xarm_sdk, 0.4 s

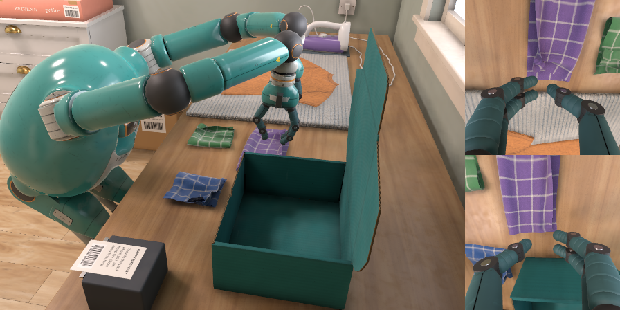R 613 -91 868, -7 0 -100, 100 5 -7, 31, tips 0 -24 145, 12 23 147, -12 23 147. L 609 116 865, -7 -1 -100, -100 -4 7, 12, tips 0 15 144, 12 -15 146, -12 -14 146. Base. Camera 711 -1018 1382, -19 83 -53, 98 22 0
right.set_servo_cartesian([612.9, -90.8, 868.2, -176.1, 0.0, 92.7])
right.set_gripper_position(207)
right.move_thumb(0.0, -24.5, 145.5)
right.move_index(11.5, 23.3, 146.8)
right.move_middle(-11.5, 23.3, 146.7)
left.set_servo_cartesian([609.4, 116.3, 864.5, 176.1, -0.4, -87.7])
left.set_gripper_position(83)
left.move_thumb(0.0, 14.7, 144.2)
left.move_index(11.5, -15.3, 145.9)
left.move_middle(-11.5, -14.1, 145.8)
base.move(0.0, 0.0, 0.0)

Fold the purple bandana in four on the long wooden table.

right.set_servo_cartesian([599.1, -104.5, 867.3, -177.4, -0.3, 107.6])
right.set_gripper_position(218)
right.move_thumb(0.0, -25.3, 145.4)
right.move_index(11.5, 24.3, 146.7)
right.move_middle(-11.5, 24.4, 146.7)
left.set_servo_cartesian([600.4, 103.1, 846.9, 177.5, 0.0, -72.9])
left.set_gripper_position(39)
left.move_thumb(0.0, 9.2, 143.1)
left.move_index(11.5, -10.2, 144.8)
left.move_middle(-11.5, -9.2, 145.0)
base.move(-0.1, -0.1, 0.0)
